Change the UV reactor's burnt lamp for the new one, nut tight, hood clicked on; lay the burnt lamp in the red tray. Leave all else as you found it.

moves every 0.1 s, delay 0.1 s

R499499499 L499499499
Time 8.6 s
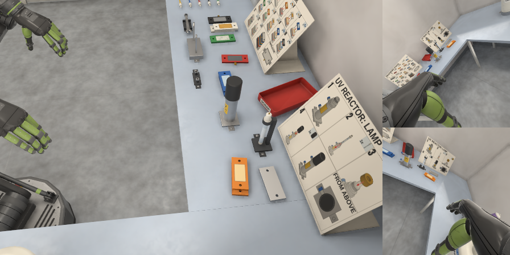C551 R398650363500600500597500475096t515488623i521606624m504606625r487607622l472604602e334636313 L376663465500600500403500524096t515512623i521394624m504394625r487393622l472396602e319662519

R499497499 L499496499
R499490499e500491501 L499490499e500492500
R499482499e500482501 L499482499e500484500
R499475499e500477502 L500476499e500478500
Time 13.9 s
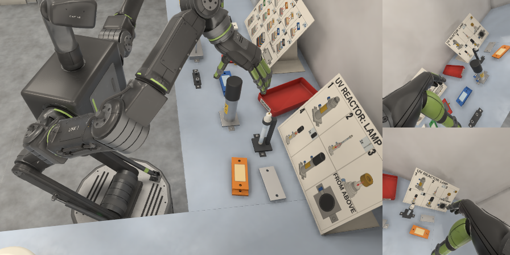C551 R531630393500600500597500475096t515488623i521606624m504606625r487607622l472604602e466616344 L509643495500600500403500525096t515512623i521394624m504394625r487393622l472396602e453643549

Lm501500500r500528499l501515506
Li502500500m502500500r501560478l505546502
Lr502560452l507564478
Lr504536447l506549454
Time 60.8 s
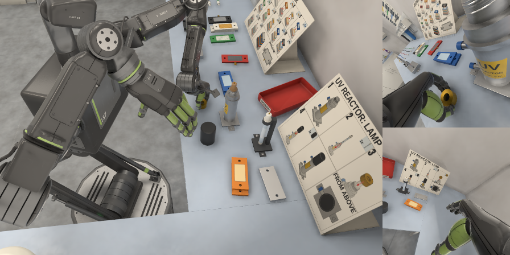C551 R487630361500600500597500475096t515488623i521606624m504606625r487607622l472604602e428616308 L511729466500600500456500410033t516477624i524429625m506429625r490457556l478458551e503644508

L499499501t502477494
Lt502476493
hold
L500499500
hold
L500499500t503475493i498513497m500511497
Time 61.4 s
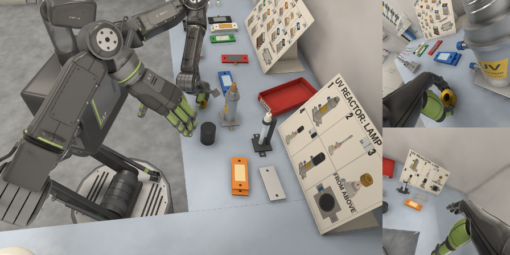C551 R487630361500600500597500475096t515488623i521606624m504606625r487607622l472604602e428616308 L511729466500600500456500410033t516477624i523429625m506429625r490457556l478458551e503644508

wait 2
Lt502478494i499511497m500510497
Lt501491498i499505499m500504499
Lt500501500i500499500m500499500
Lt500503500i500497500m500497500
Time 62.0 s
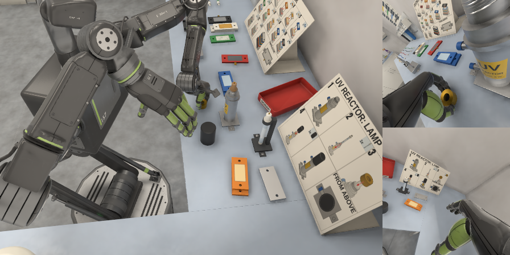C551 R487630361500600500597500475096t515488623i521606624m504606625r487607622l472604602e428616308 L511729466500600500456500410034t516478624i524428625m506428625r490457556l478458551e503644508

Lt500504500i500495500m500495500
Lt500508500i500492500m500492500r500502504l500501503
Li500495500m500495500r500501504
Lt499504500r500502507l501502506
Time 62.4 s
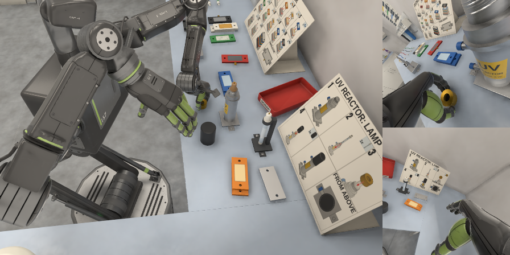C551 R487630361500600500597500475096t515488623i521606624m504606625r487607622l472604602e428616308 L511729466500600500456500410047t516484624i524422625m506422625r490458558l478459552e503644508

Lr500500504
L499493501r500500504l500500503
L500484501r500500502l500500502
L501470499498503498500r500500502l500500502
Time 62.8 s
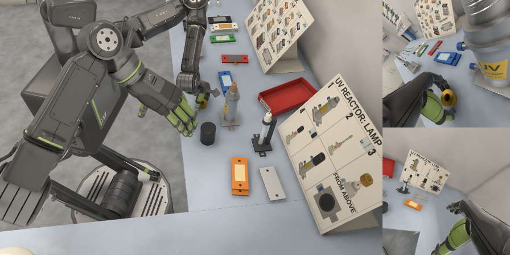C551 R487630361500600500597500475096t515488623i521606624m504606625r487607622l472604602e428616308 L511727466500600500456500410051t515486624i524421625m506420625r490459563l478460557e502642509

L503457497497507497500
L511452493493517492500r500500501e476478526
L519452488488527487500r500501501e468486539
L524455485484533485500e462505550
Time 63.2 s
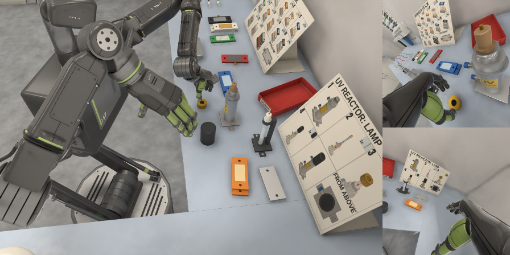C551 R487630361499600500597500475096t515488623i521606624m504606625r487607622l472604602e428616308 L515709463508599491440498420051t515486624i524421625m506420625r490459565l478461559e492634521

L526458484482536485500r500501501e459528555
L528459485480536487500
L530459486479536490500
L529461486479534493500
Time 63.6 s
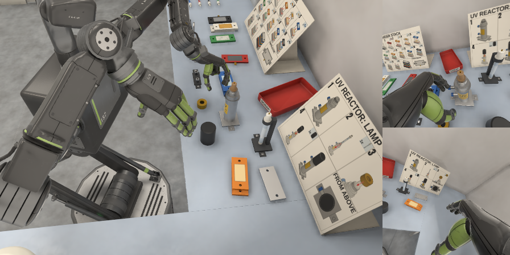C551 R487630361500600500597500475096t515488623i521606624m504606625r487607622l472604602e428616308 L527691455513590459407496463051t515486624i524421625m506420625r490460566l478460559e474647541

L526465487480531494500
L520473490484522495500
L514481494489514497500
L507491497494507499500
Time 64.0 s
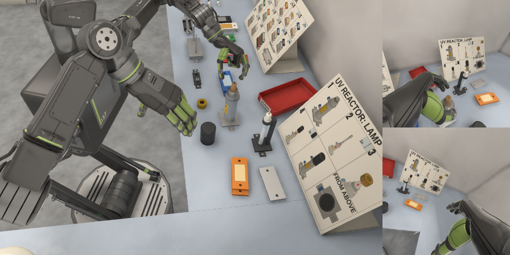C551 R487630361500600500597500475096t515488623i521606624m504606625r487607622l472604602e428616308 L537677450497577436400499503051t515486624i524421625m506420625r490460566l478460559e470652544

L502497498
hold
hold
hold
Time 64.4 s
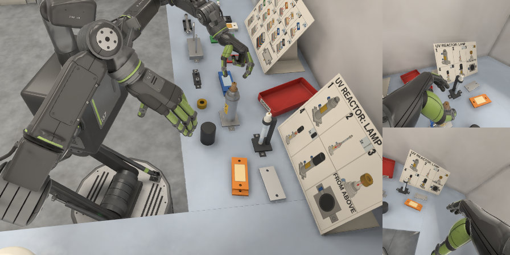C551 R487630361500600500597500475096t515488623i521606624m504606625r487607622l472604602e428616308 L538676449495574433400500507051t515486624i524421625m506420625r490460566l478460559e470652544

hold
hold
hold
L499499499
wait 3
Lt500501501i499497501m500503499
Lt500508501i497489501m499516491
Lt500518500i495481500m499531473
Lt500522498i494479498m500532457
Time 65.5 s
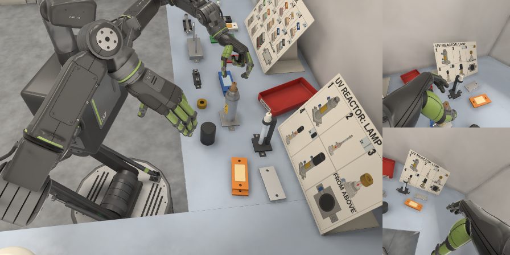C551 R487630361500600500597500475096t515488623i521606624m504606625r487607622l472604602e428616308 L538676449495574433400500507055t515494625i521410627m504438615r490460566l478460559e470652544

Lt500519498i494484497m502519464
Lm501506476
hold
Lm500500495
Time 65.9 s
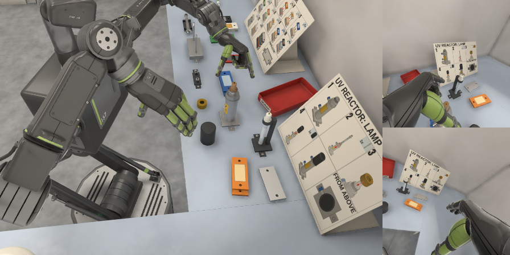C551 R487630361500600500597500475096t515488623i521606624m504606625r487607622l472604602e428616308 L538676449495574433400500507072t515512623i515394624m506457576r490460566l478460559e470652544

Lt500494501i500503501
L500504499t500484502i500511502
L500509499t500484501
L500513499t500487500i500514500
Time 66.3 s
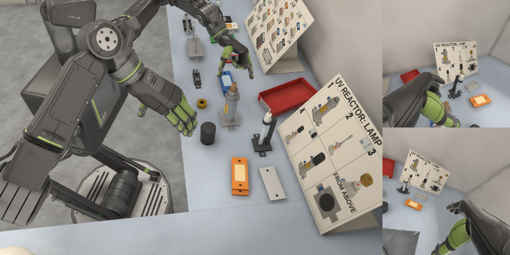C551 R487630361500600500597500475096t515488623i521606624m504606625r487607622l472604602e428616308 L538678449495574433400500507054t515499625i515404626m506456574r490460566l478460559e470652544

L500515499t500490500i500511500
L500515499t500486500i500511500
L500514499t500485500i500512500
L500512500i500511500
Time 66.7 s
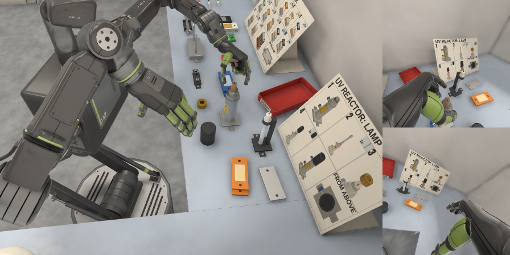C551 R487630361500600500597500475096t515488623i521606624m504606625r487607622l472604602e428616308 L538685449495574433400500507032t515484625i515418626m506456574r490460566l478460559e470654545

L499512500t500498500i500510500
L499508500t500499500i500505500
L499504499i500503500
Lt501489498i501511498m500500498r500500498l501500499
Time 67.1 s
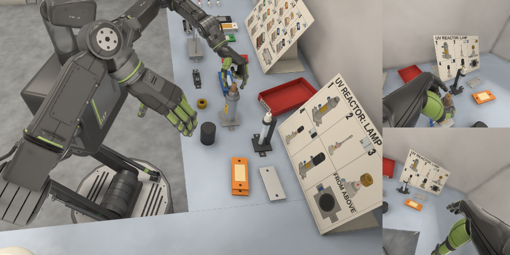C551 R487630361500600500597500475096t515488623i521606624m504606625r487607622l472604602e428616308 L538689449495574433400500507024t515480625i515427626m506457574r490460566l478460559e470655545

L499501499t500498500i500503500m499500500r501500500l501500500
Li499499500m500500501
Lt500504501i499495501m500500501r500500501
L500499500
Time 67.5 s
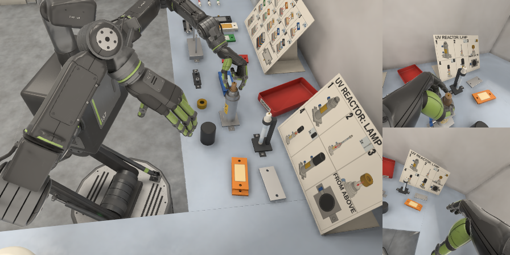C551 R487630361500600500597500475096t515488623i521606624m504606625r487607622l472604602e428616308 L538689449495574433400500507020t515477624i515429625m506457574r491460566l479461559e470655545

hold
hold
hold
L498497500t500497500i500502500
L498496501t500488498i501511498m500500499r500500499l500500499
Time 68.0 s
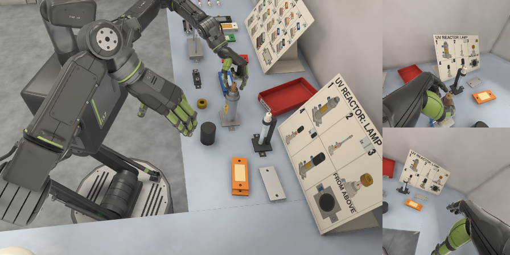C551 R487630361500600500597500475096t515488623i521606624m504606625r487607622l472604602e428616308 L538689449495574433400500507020t515478625i515428626m506457574r490460566l479460559e470655545

L498497500t500495500i500505500m499500500r500499500l500500501
Lt501488497i501511497m500500499r500500499l500500499
Lt500502500i500498500m500500501r500500501l500500501
hold
